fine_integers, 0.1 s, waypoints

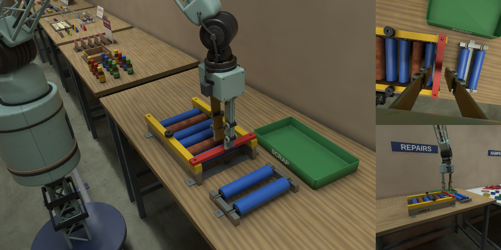R 531 -611 133, 0 0 -100, -1 -100 0, 46. Base. Camera 71 -1301 715, 37 76 -54, 86 -49 -10
53131,-61107,13254,-31408,125,21,4646,0,0,0

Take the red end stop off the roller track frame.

53114,-61048,11003,-31417,-6,3,4646,-2,-31,0
